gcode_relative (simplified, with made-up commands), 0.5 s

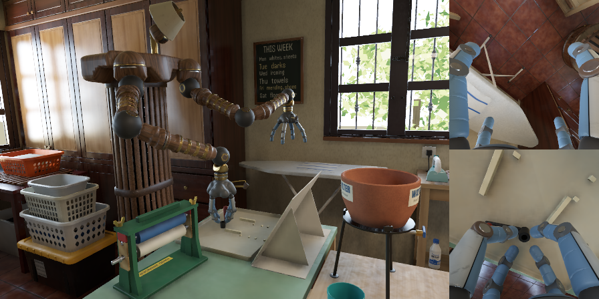R 584 -239 53, -1 0 -100, -23 -97 0, 38, tips 0 -29 179, 29 0 179, 0 28 179, -28 0 179. L 607 565 299, 0 0 -100, 4 -100 0, 195, tips 0 110 179, 110 0 179, 0 -110 179, -110 0 179. Base. Camera 1314 -1426 596, -50 85 -17, 86 51 -4

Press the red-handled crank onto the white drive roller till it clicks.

T1 G91 G1 X0.1 Y0.0 Z-18.7 A0.0 B0.0 C0.0 S24.4
T1 M100 (thumb) 0.0 7.1 -2.0
T1 M100 (index) -8.9 0.0 -2.8
T1 M100 (middle) -0.2 -11.5 -2.8
T1 M100 (ring) 9.4 0.0 -2.9
